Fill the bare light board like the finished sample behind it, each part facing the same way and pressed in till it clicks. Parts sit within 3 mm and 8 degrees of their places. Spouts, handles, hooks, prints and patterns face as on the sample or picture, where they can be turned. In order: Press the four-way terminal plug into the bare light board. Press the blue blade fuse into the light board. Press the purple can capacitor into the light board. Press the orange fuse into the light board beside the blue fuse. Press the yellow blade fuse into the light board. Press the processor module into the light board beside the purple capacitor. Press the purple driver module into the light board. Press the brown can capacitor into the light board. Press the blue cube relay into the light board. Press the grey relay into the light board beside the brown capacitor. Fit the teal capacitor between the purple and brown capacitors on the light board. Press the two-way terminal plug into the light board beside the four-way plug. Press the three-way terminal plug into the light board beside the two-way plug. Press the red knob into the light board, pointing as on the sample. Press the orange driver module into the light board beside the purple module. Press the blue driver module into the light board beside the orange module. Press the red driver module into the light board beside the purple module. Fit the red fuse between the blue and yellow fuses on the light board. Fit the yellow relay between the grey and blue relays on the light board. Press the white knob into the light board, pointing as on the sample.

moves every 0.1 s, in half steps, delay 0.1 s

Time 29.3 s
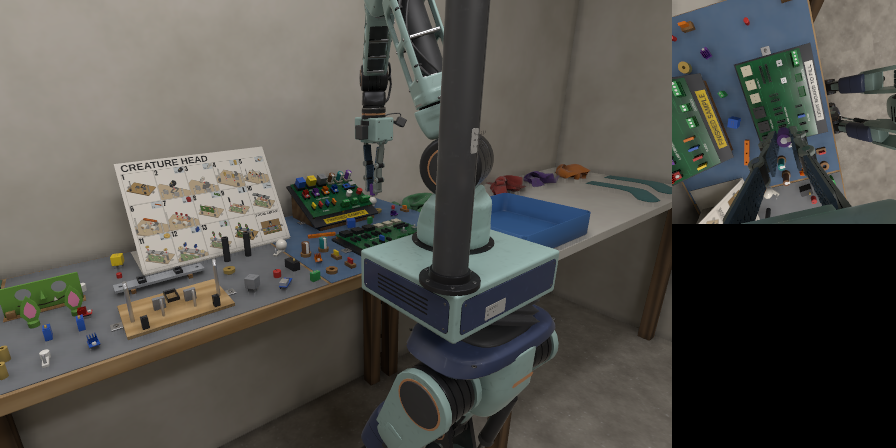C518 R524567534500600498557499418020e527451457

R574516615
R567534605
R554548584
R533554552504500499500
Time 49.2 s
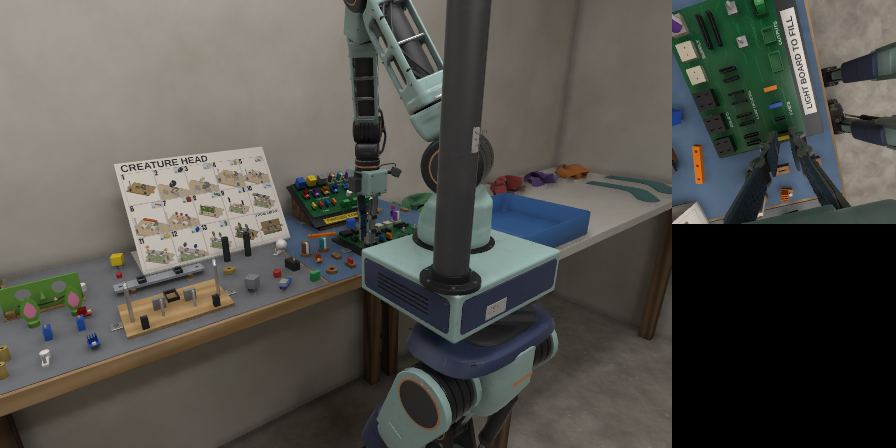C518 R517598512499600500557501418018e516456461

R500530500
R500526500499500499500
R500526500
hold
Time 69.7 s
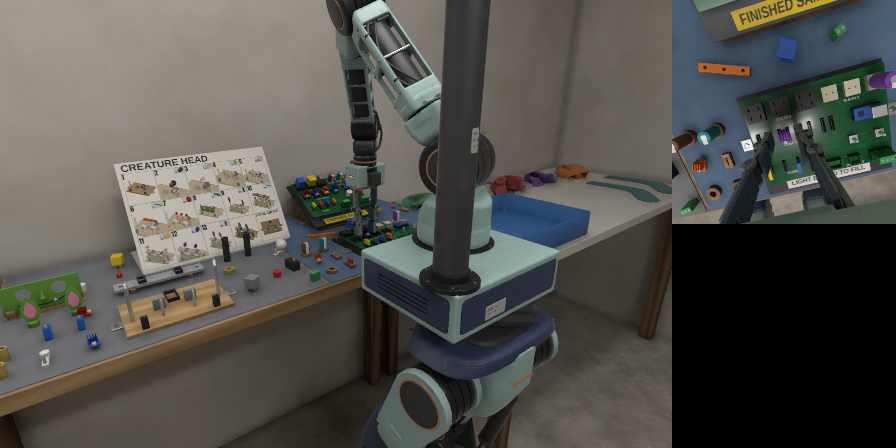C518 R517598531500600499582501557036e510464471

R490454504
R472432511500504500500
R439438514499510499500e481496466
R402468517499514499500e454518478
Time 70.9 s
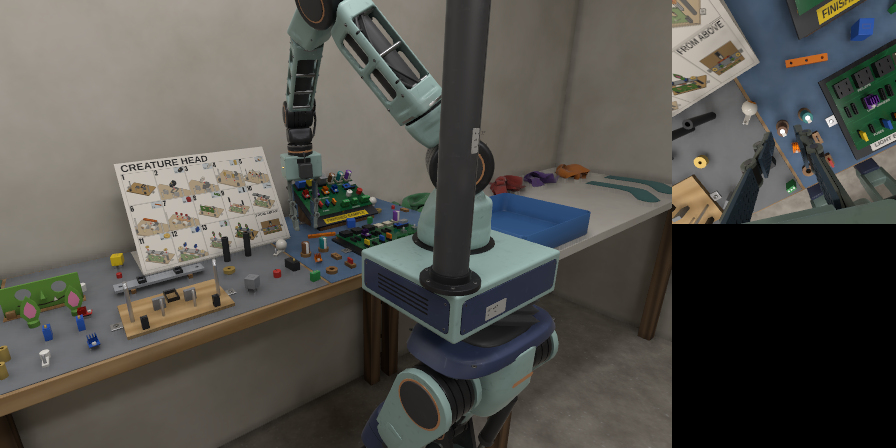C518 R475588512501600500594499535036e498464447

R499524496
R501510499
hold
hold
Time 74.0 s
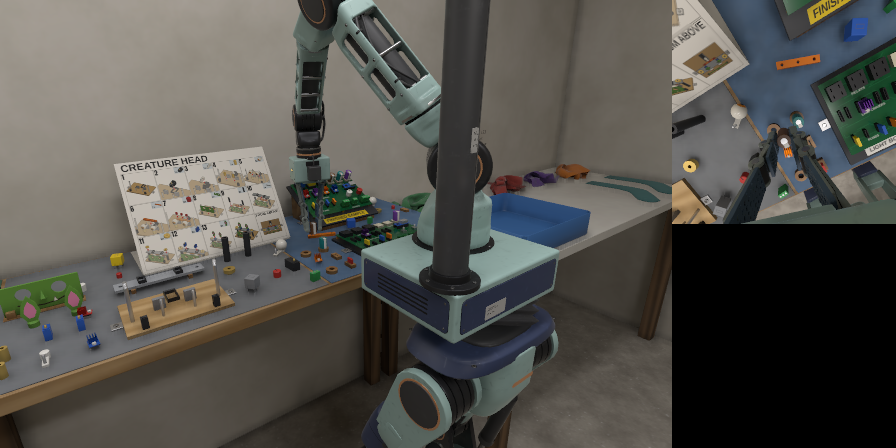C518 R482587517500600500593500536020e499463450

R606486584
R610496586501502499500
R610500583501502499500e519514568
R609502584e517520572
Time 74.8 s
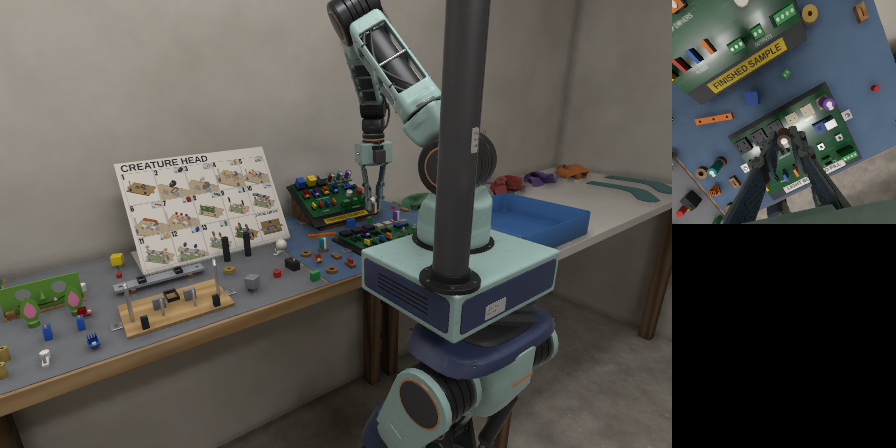C518 R526587551500600499594500534020e510468478

R510538510
R501522501
hold
R499504499500502500500
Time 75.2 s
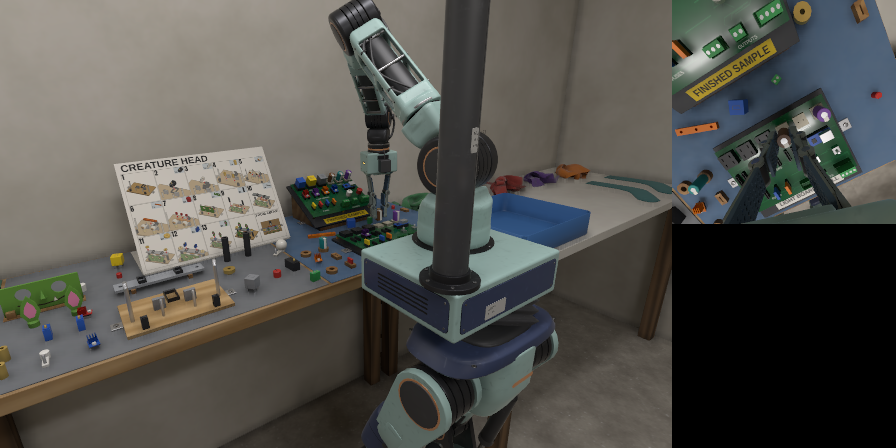C518 R528594553500600500594500535020e511472484

hold
R500500500
hold
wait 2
R500504500
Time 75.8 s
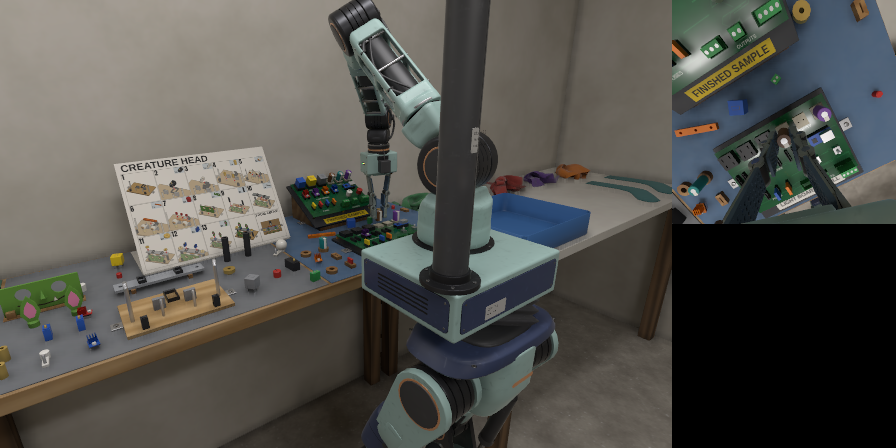C518 R528594553500600500594500534020e511472484

R500508500499500501500
R500512500
R500512500
R500516500
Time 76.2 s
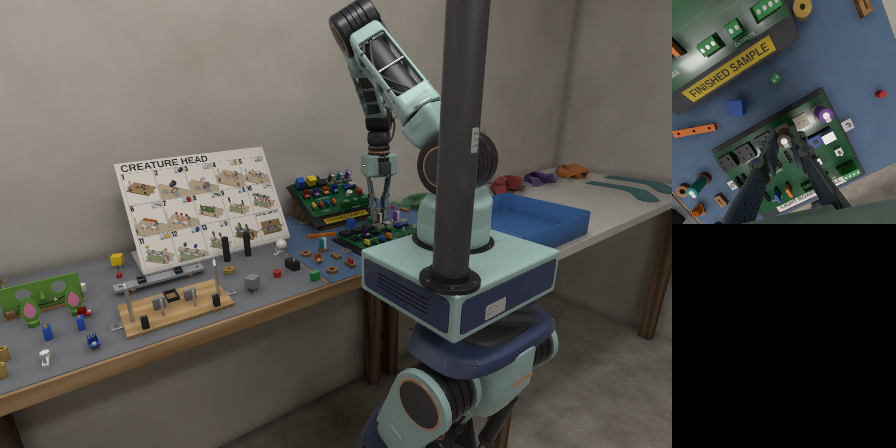C518 R528596553500600499594501534020e511473485

R500520500
R500522500
R500526500499500499500
R500528500
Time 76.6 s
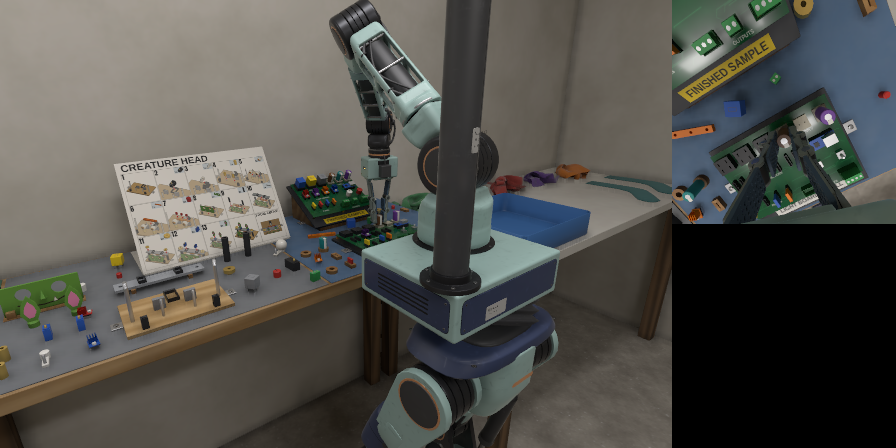C518 R528598553500600499594501534020e511474486

R500530500
hold
hold
R500514500
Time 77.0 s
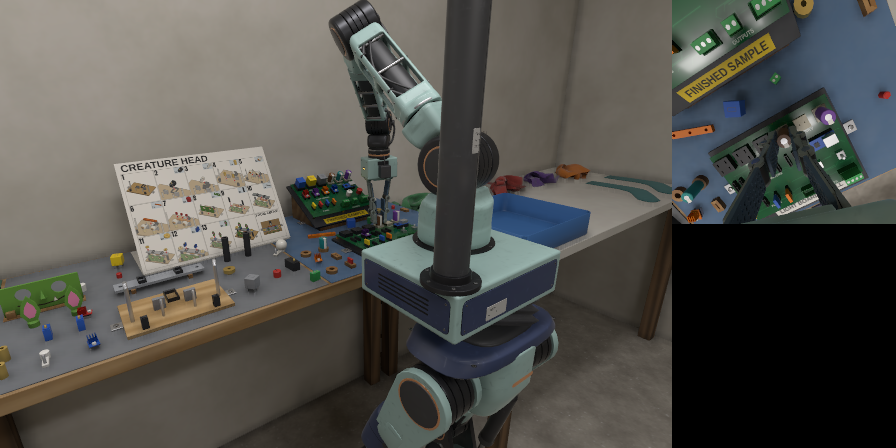C518 R528598553500600500594500534020e511474487

R500500500
R500496500
hold
hold
R500496500500500500520
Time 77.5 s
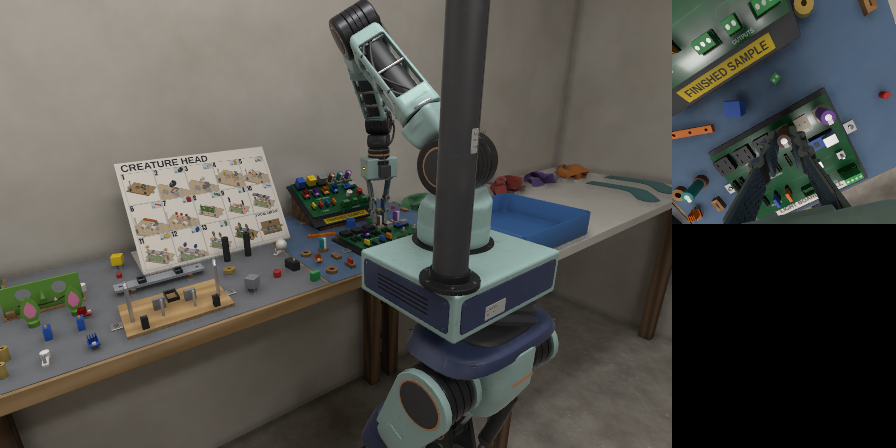C518 R528598553500600499594500534020e511474486

hold
hold
hold
hold
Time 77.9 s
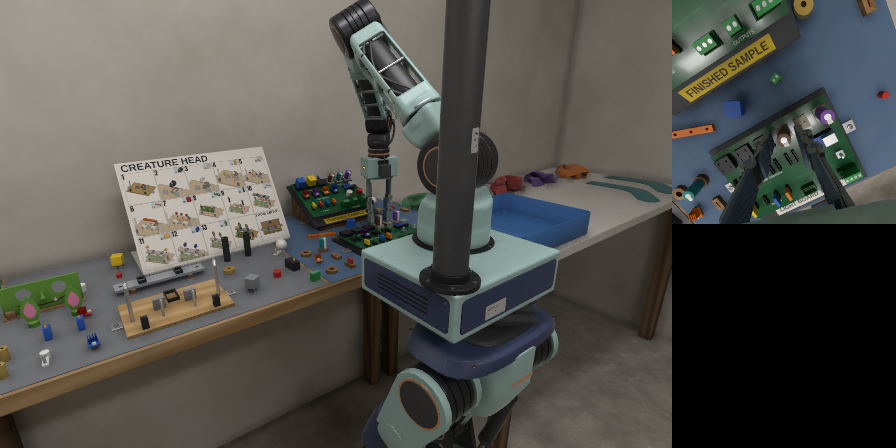C518 R528597553500600499594500534041e511474486

hold
R500492500e494500494
R500476500
R499464499
R499462501
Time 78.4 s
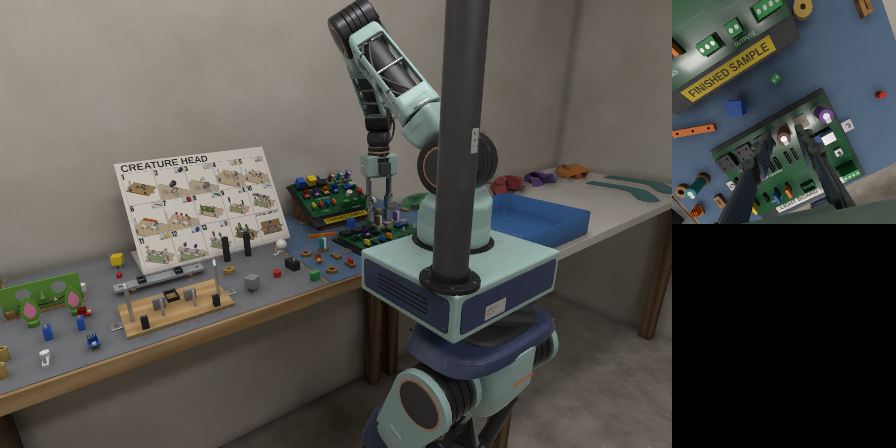C518 R528595553500600499594500534040e511473485

R483470508500506500500
R456486518500514500500
R430498528500520500500
R412502538501526499500
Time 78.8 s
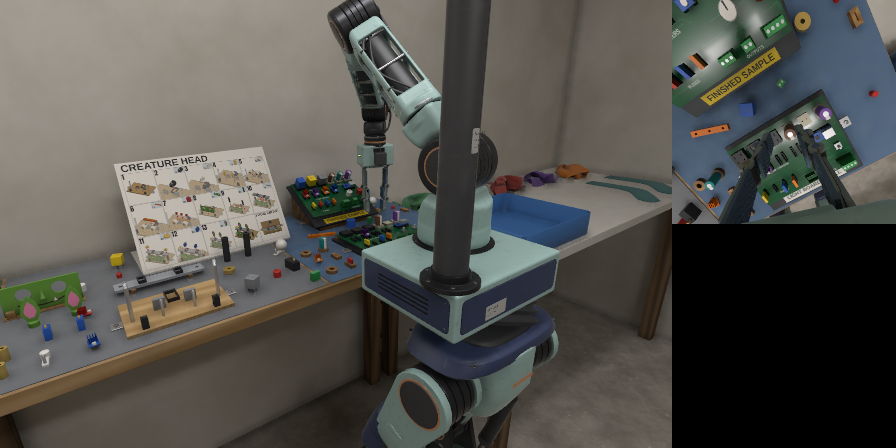C518 R523588555500600499596500529040e510472482

R419504534501524499500e456542506
R446510522500516500500
R476518512501508501500
R491524505
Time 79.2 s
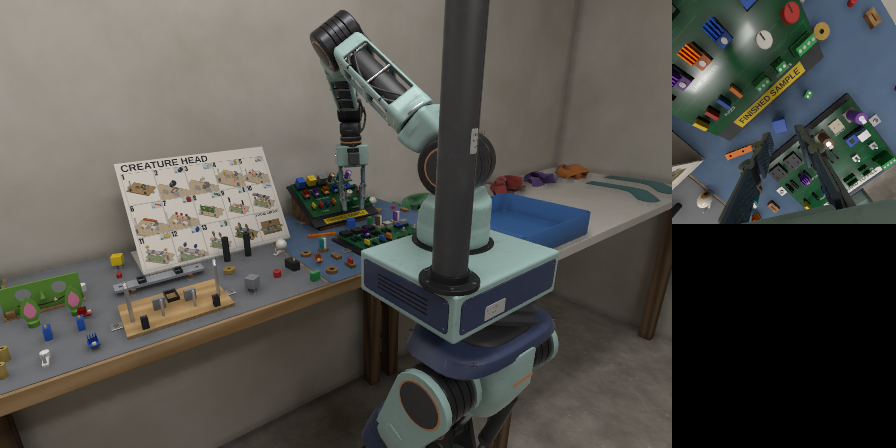C518 R508590561501600499599499514040e501480484

R500522500
hold
hold
R500500500
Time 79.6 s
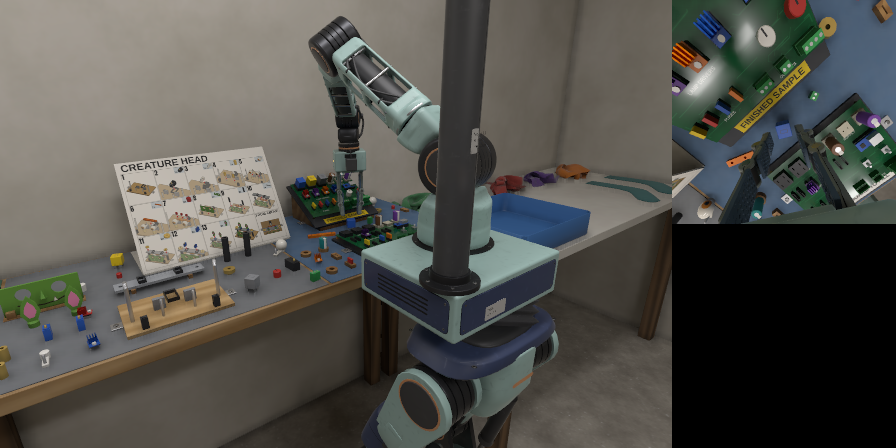C518 R507594562501600500599499513040e501482485

hold
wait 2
R500508500500502500500
R497518500
R497532500
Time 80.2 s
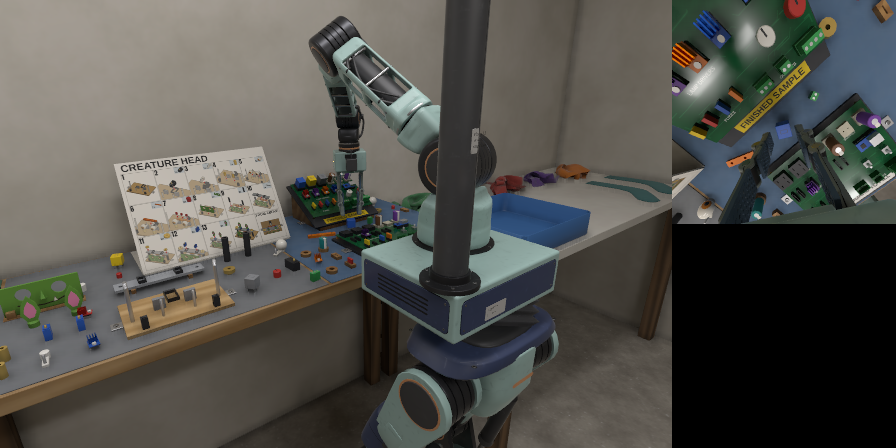C518 R507594562500600500599500512040e501482485

R500542500
R503538500
R500522500
R497510500
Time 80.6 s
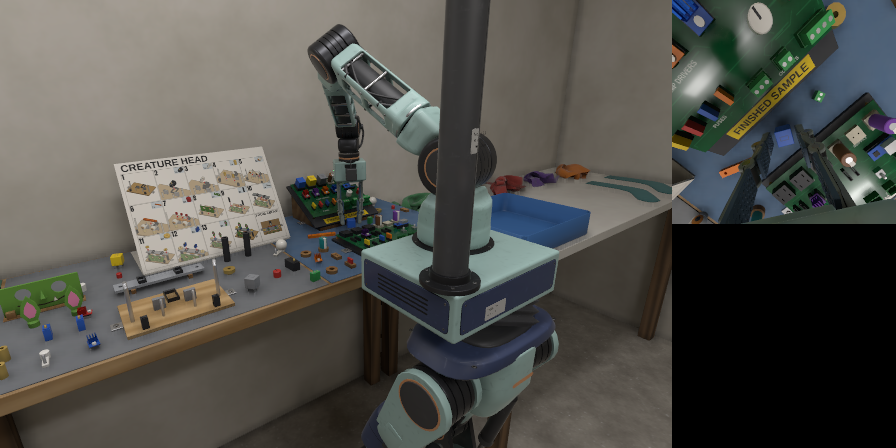C518 R506602562501600500599500512040e500485488

hold
R500500500
hold
R500500500500500500460
hold
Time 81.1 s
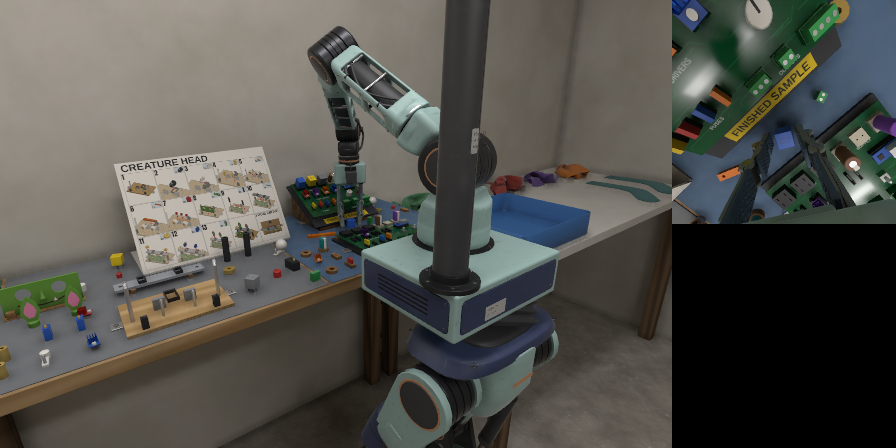C518 R506603562500600500599500512040e500486488

R500500500
hold
hold
hold
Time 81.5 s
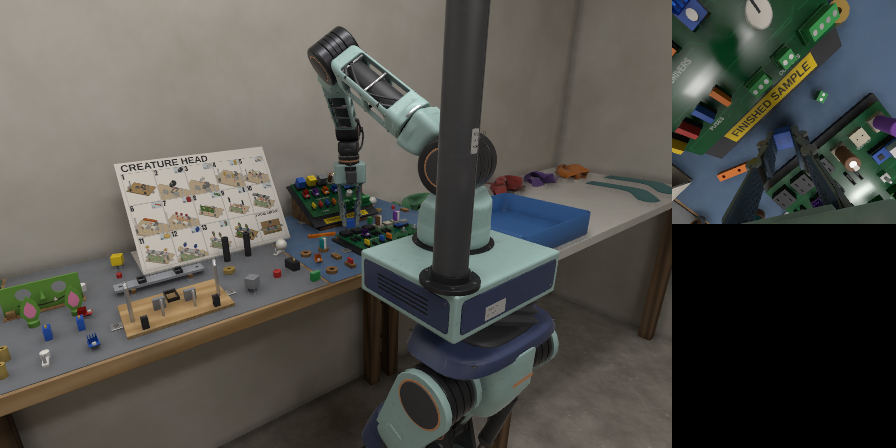C518 R506603562500600500599500512025e500486488

R500498500
R500488497
R500474492500496500500
R495450472500484500500e502462465
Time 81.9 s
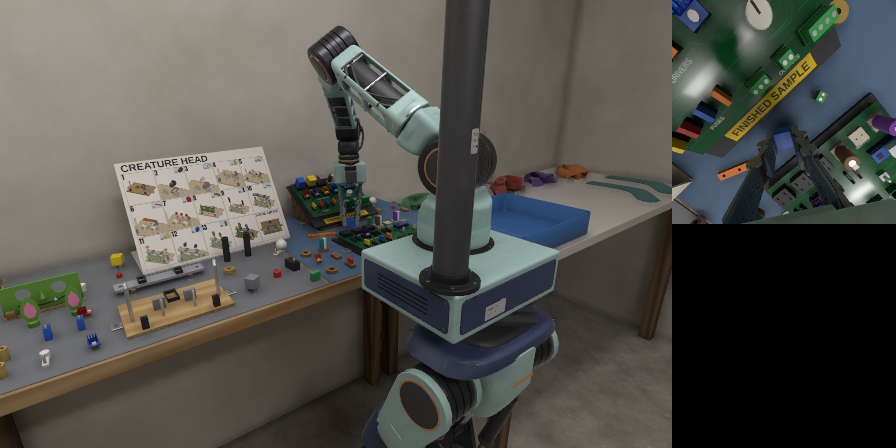C518 R506602562500600500599500512025e500485488

R492434449500472500500e507440444
R490448423500460500500
R488472406499452499500
R486488411499454499500
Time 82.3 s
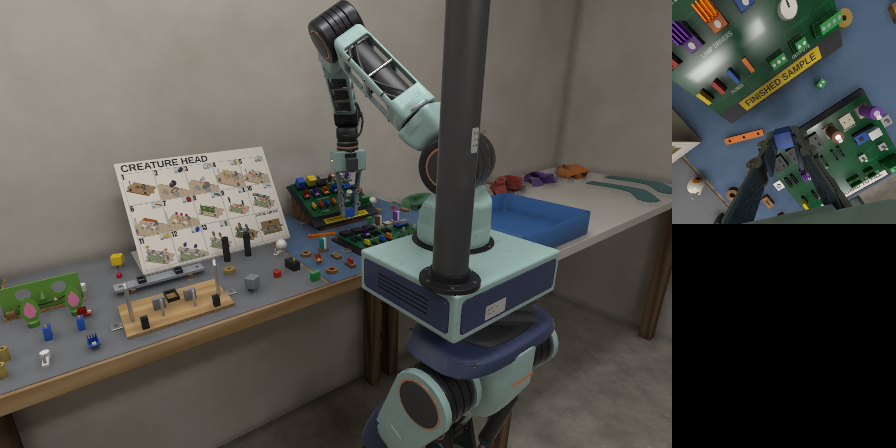C518 R505591551500600501595500531025e502473477

R489498428499462499500
R494510456497476500500
R498516480497490500500
R499516496
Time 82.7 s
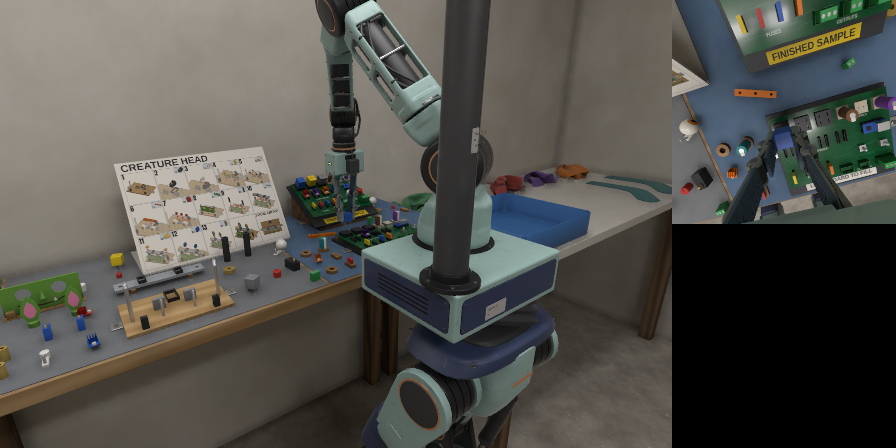C518 R503590535500600501583499556025e506465467

R500516500500500500500
hold
hold
hold
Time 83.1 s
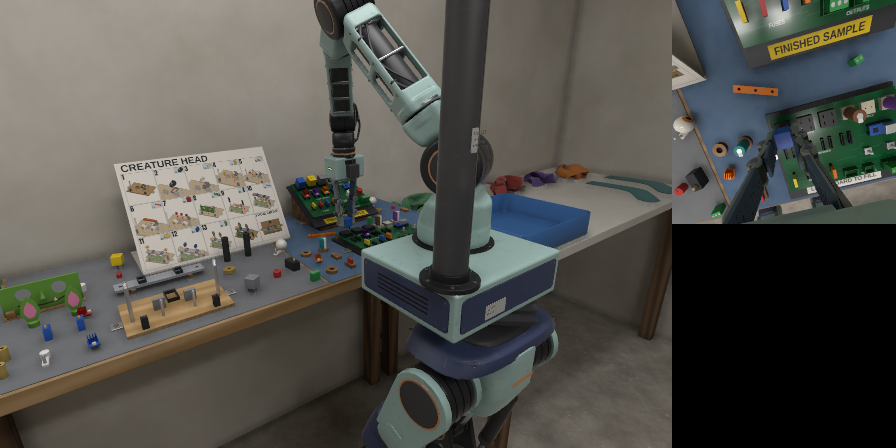C518 R503593535500600500582500557025e505466468

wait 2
R500504500499500501500
R500508500
R500512500
R499516499
